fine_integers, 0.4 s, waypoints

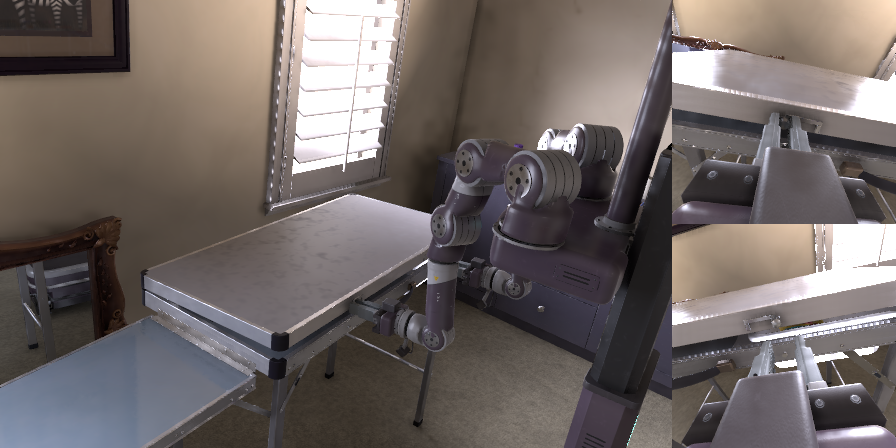R 409 -346 814, 100 -1 -7, -1 -100 -1, 30. L 451 101 832, 100 2 -8, 2 -100 0, 14. Base. Camera -201 1243 1580, 51 -78 -37, -81 -58 11
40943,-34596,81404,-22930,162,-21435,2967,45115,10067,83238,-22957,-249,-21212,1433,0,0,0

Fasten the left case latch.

40922,-34594,81415,-22939,147,-21450,2967,45084,10086,82760,-22702,-226,-21463,0,-17,-3,-1
